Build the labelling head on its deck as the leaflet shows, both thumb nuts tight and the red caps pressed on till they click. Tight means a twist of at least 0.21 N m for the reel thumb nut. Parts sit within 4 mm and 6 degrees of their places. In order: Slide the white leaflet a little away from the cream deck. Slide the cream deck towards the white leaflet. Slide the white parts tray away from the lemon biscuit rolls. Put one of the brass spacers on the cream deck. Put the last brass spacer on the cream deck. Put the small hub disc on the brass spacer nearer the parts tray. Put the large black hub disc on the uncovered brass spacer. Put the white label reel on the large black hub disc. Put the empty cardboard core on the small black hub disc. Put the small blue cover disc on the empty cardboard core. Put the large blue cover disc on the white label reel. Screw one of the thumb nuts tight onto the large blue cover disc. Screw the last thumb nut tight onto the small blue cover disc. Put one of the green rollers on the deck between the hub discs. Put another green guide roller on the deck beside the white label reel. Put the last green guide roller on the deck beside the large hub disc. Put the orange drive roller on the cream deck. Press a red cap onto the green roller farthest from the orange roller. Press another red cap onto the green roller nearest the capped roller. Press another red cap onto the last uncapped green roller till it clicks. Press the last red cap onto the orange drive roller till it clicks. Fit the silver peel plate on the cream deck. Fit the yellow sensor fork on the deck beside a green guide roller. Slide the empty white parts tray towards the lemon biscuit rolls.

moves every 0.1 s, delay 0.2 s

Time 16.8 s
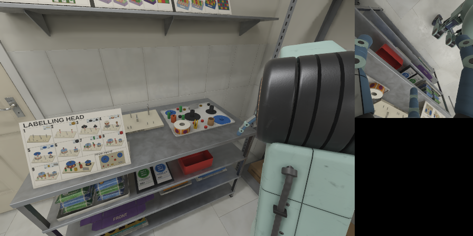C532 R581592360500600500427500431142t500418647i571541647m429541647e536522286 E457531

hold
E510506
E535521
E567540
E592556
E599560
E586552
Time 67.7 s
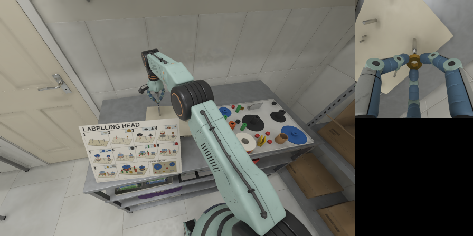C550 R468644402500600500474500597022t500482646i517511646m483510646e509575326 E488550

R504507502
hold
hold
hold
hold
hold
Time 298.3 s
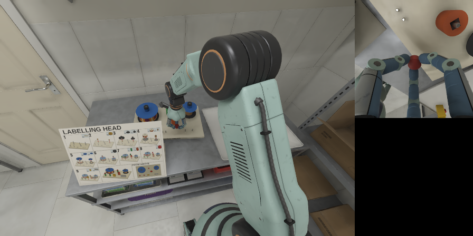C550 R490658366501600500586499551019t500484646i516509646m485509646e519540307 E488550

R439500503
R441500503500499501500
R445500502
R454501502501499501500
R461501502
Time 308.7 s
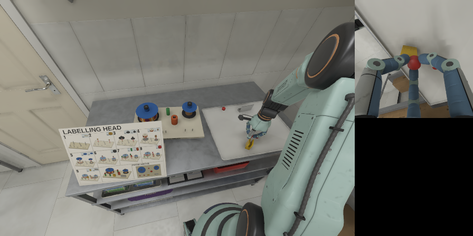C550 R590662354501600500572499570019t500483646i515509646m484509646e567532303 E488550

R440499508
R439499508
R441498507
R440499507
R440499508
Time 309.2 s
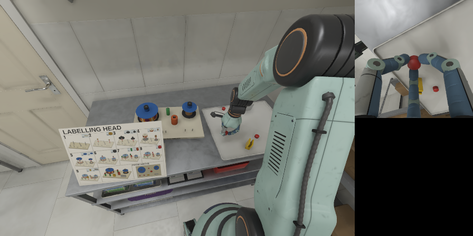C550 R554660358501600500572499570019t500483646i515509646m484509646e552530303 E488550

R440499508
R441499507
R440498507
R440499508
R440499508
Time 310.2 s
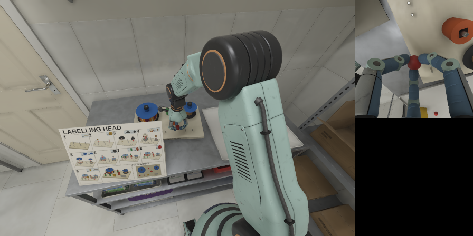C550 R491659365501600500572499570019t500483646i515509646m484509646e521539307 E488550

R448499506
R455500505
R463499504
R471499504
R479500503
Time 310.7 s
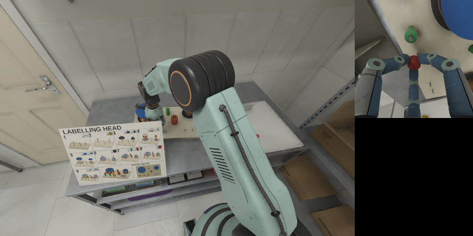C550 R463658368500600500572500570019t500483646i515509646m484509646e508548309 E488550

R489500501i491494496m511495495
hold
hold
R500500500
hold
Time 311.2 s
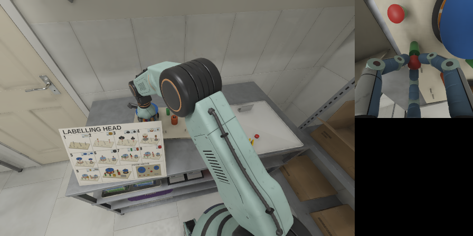C550 R459658368500600500572500570019t500483646i516509646m485510646e505551310 E488550

R500502501
R500504501i489495495m510494495
R500505501
R500505500
R500504500
R500504500
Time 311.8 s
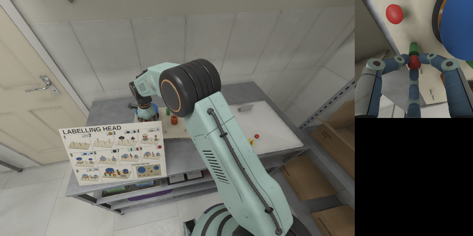C550 R459660368500600500572500570019t500483646i515509646m484509646e505552310 E488550

R500505500
R500505500
R500503500
hold
hold
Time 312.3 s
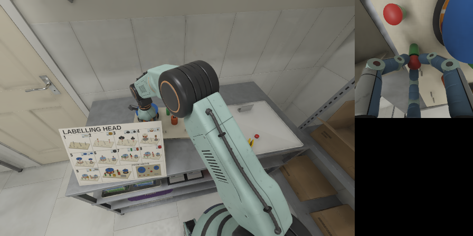C550 R459662368500600500572500570019t500483646i515509646m484509646e504553311 E488550

R500503500t500509496i488494494m512493493
R500507500t500511495i485492492m515491491
R500507500m516491491
R500506500i485492492
R500506500
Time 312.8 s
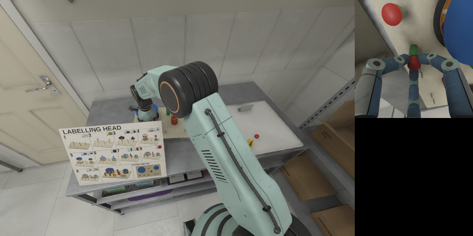C550 R459664369500600500572500570018t500484646i515509646m485509645e504553311 E488550

Rt500508496i489494494m512494494
R500501500t500503499i496498499m504498499
R500498500t500499500i501501500m499500500
Rt500497500i503501500m498501500
Rt500496500i503502500m497502500
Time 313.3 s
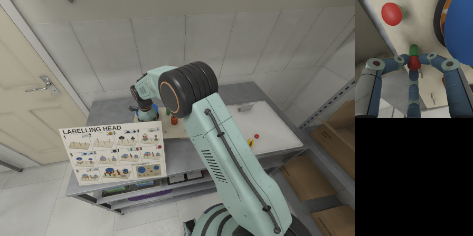C550 R459663368500600500572500570020t500483646i516509646m484509646e504553311 E488550

hold
Ri502501500
R500498500t500498500i502501500
R504488500t500498500m499501500
R512478500t500496501i503502501m498501501
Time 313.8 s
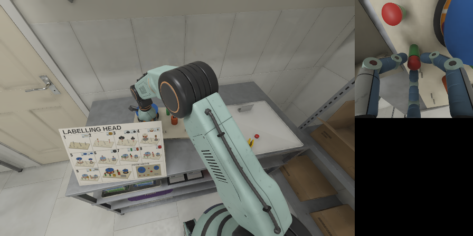C550 R459663368500600500572500570028t500478646i519511646m481511646e504553311 E488550

R530480499m498501501
R546489498
R556498498m499501500
R560504498
R561507499
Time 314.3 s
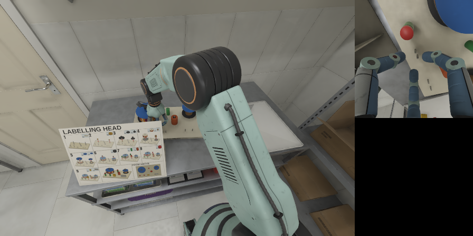C550 R477656368499600500572500570034t500475647i522513647m479512647e515542308 E488550

R561508499m499500500
R561508498
R561507498
R561507498
R561507498
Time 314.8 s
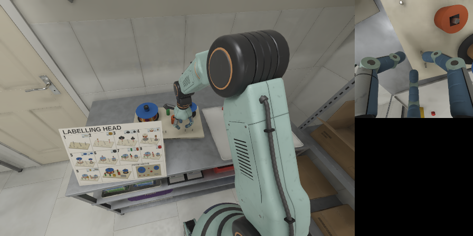C550 R511660368499600500572500570035t500475647i522513647m478513647e531536308 E488550

R561508498
R562508498
R561508499
R561508498
R561508498
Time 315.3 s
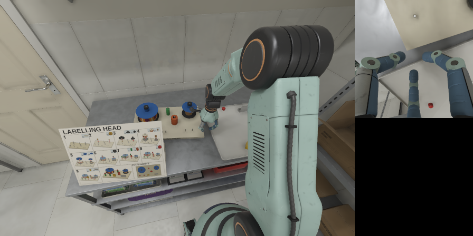C550 R548665367499600500572501570035t500475647i522513647m478513647e547536310 E488550

R561508498
R561507499
R561507499
R561508498
R561508498
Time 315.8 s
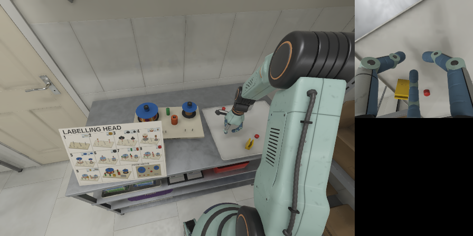C550 R581669367499600500572501570035t500475647i522513647m478513647e563539312 E488550

R558507499
R554507499
R546506499
R538505499
R530503499
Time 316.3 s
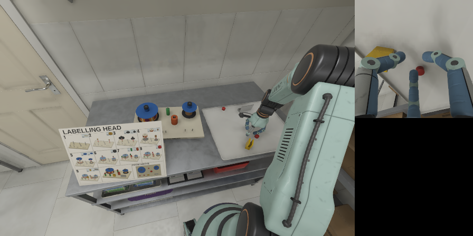C550 R608672366499600500572501570035t500475647i522513647m478513647e579546314 E488550

R523503500
R513502500
hold
hold
hold
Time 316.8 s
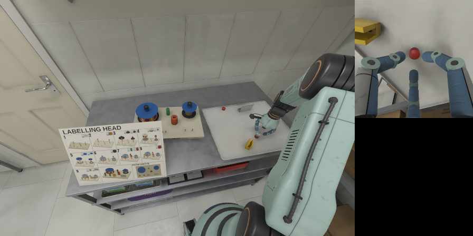C550 R618674366500600500572500570035t500475647i522513647m478513647e585550314 E488550

hold
R500510500
R500519501
R500521501
R500516501
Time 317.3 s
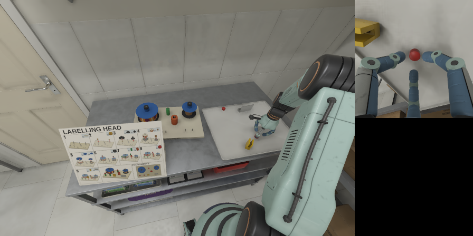C550 R618678366500600500572500570035t500475647i522513647m478513647e586552316 E488550

R500509500
hold
hold
Rt500506500i495497500m505498500
hold
Rt500506500i495497500m505497500
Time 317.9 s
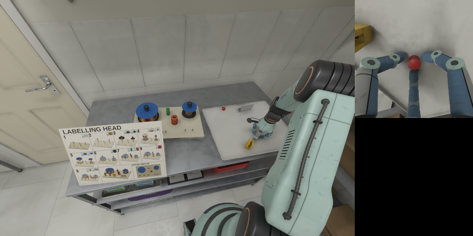C550 R618682366500600500572500570035t500475647i522513647m478513647e587555317 E488550

Rt500506500i495497500m505497500
Rt500506500i495497500m504497500
Rt500501499i498499499m501499499
Rt500504498i494496497m506497497
Rt500507496i490494494m510494494
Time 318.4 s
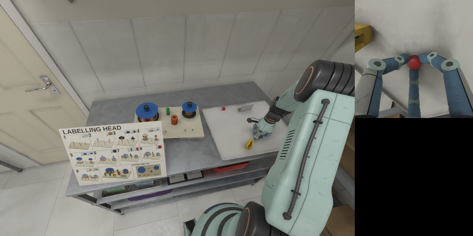C550 R618682366500600500572500570021t500483648i516510648m483510648e587555317 E488550

Rt500509496i488493494m512493494
hold
hold
R492490503
R482481506i489495494
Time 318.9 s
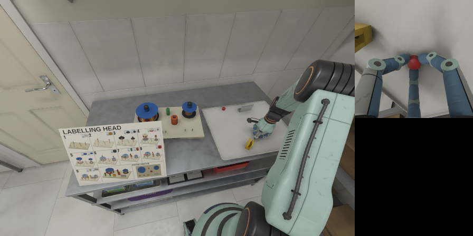C550 R618682366500600500572500570019t500483647i515508647m484509646e587555317 E488550

R469479509
R457481513
R449482516
R445483516
R444484517
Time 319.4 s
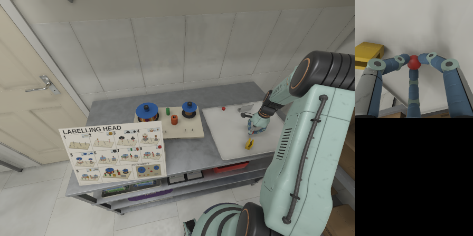C550 R600672372500600500572499570019t500483647i515508646m484509646e575547316 E488550

R445485517
R444484517
R444484517
R445484517
R444484518
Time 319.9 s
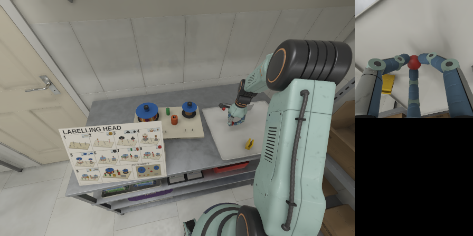C550 R569663381501600500572499570019t500483647i515508646m484509646e558542316 E488550

R444484517
R445485516
R445485517
R445485517
R444484517
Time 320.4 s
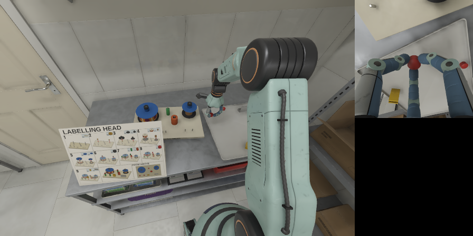C550 R541655389501600500572500570019t500483647i515508646m484509646e544543317 E488550

R444484517
R445484517
R445485517
R444486517
R445489517
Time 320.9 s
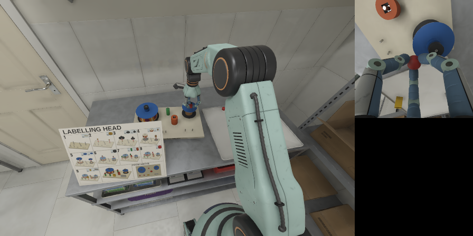C550 R510646398500600500572500570019t500483647i515508646m484509646e530550321 E488550

R450501516
R457515513
R472526509
R486531505
R495528502t500509496i489496495m511494495
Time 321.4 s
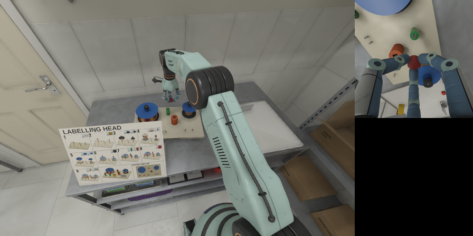C550 R484647405500600500572500570019t500483647i515508646m484509646e517569327 E488550

R499521501
R500512500
R500504500
hold
hold
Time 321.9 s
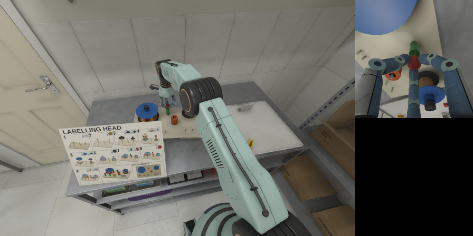C550 R481658406500600500572500570019t500484646i514509646m484509647e516574329 E488550

R500501501
R500503501
R499504501i490495495m512494494
R499504500
R500505500
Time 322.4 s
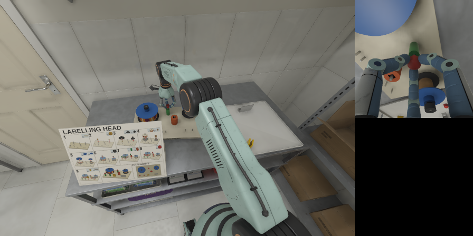C550 R481659406500600500572500570019t500484646i514509646m484509647e515575329 E488550

R500505500
R500505500
R500504500
R500503500
hold
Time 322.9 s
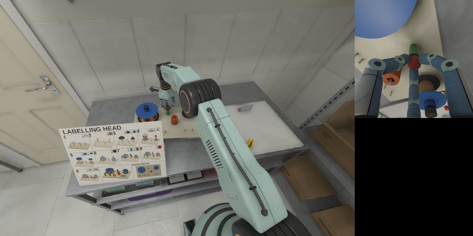C550 R481662406500600500572500570019t500484646i515509646m484509647e515576330 E488550

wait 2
R500503500t499511494i486492493m517492491
R500507500t499512494i485492492m518491490
R500507500
R500507500i484492492
hold
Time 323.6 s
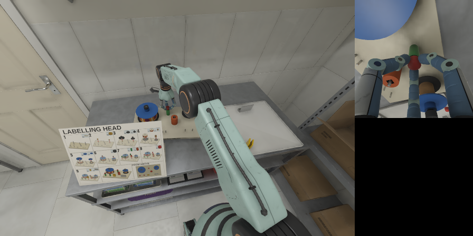C550 R481663406500600500572500570018t500485646i515509646m484509646e515576330 E488550

R500505501t500509496i488494494m513494494
R500502501t500503498i496498498m505498498
R500499501t500499500i501501500m499500500
Rt500497500i503502500m498501500
Rt500496500i504502500m496502500
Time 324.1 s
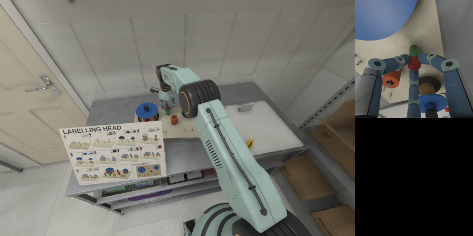C550 R481663406500600500572500570020t500483646i516509646m483510646e515576330 E488550

R500500500
hold
R500497500t500498500i502501500m500501500
R501486500t500497500
R503473500500499500500t500496500i502502500m499501500
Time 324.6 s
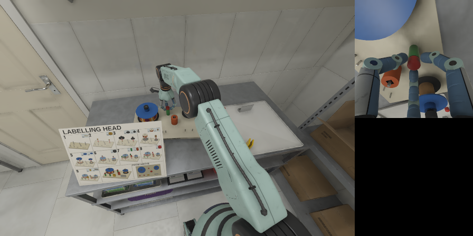C550 R481663406500600500572500570029t500479646i520511646m480512646e515576330 E488550

R513463502500497500500m498501500
R526461503500493500500
R542473506500484500500
R554489508499476500500
R560500509499475499500
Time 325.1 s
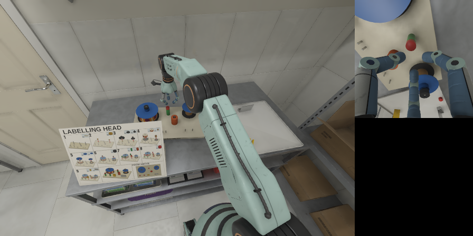C550 R489647408500600501565500576034t500475646i521513646m478513646e522565328 E488550

R561504509500476499500
R561507508500476500500
R560507508500476500500
R560508509500476500500
R559512508500476499500
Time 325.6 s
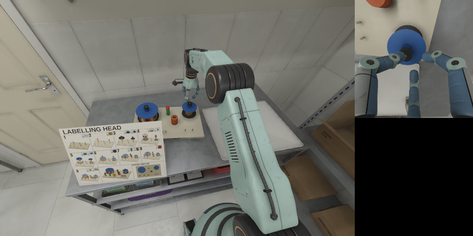C550 R522648413499600500524500597035t500475646i521513646m478513646e538562330 E488550

R551522507500479499500
R539531506500483499500
R525535504500490500500
R513535502
R505529501
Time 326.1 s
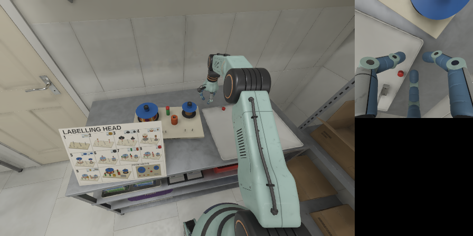C550 R548659417500600500486500599035t500475646i521513646m478513646e550571335 E488550

R502522500
R500512500
hold
hold
hold
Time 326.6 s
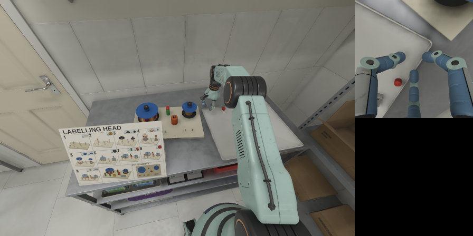C550 R551671417499600500485500599035t500475646i521513646m478513646e550576337 E488550

hold
B500496500
B500490500
B500482500
R502500501500500500500 B499476500
B499471500
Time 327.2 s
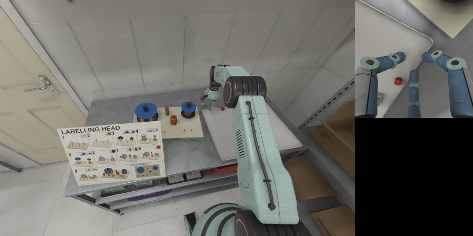C550 R551671417500600500486500599035t500475646i521513646m478513646e551576337 E488550

R501500500 B499468500
B500467500
B500468499
B500471499
R499500499 B499475500
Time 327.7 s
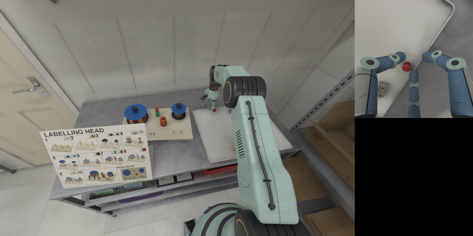C550 R551671417500600500486500599035t500475646i521513646m478513646e550576336 E488550

B499481500
B500488500
B500495500
hold
hold
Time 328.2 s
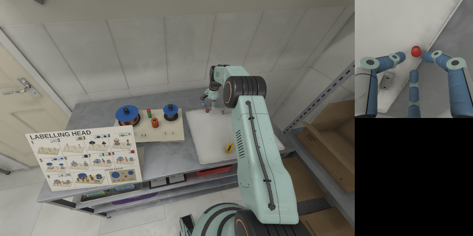C550 R550671417499600500486500599035t500475646i521513646m478513646e550576336 E488550

hold
hold
hold
hold
R501505500
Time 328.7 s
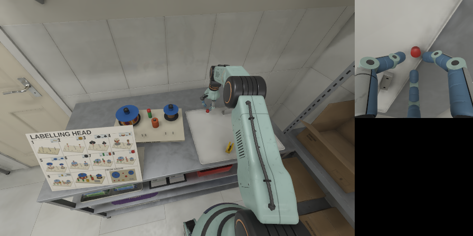C550 R551671417500600500486500599035t500475646i521513646m478513646e550576336 E488550

R502509501
R502507501
hold
hold
hold
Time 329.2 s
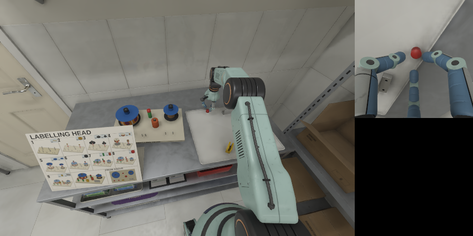C550 R551673417500600500486500599035t500475646i521513646m478513646e551577337 E488550

R498510499500496500500
R497520498500493500500
R497522498500495500500
R499517499
R500510499
hold
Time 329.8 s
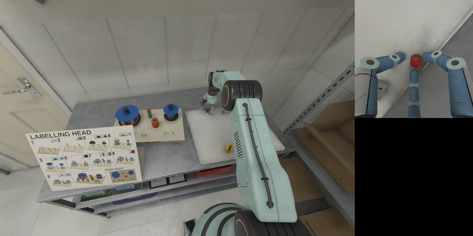C550 R550682417500600500479500598035t500475646i521513646m478513646e550581338 E488550

hold
Rt500504500i497498500m504498500
hold
Ri497498500m504498500
Rt500504500i497498500m504497500
Ri497498500m504497500
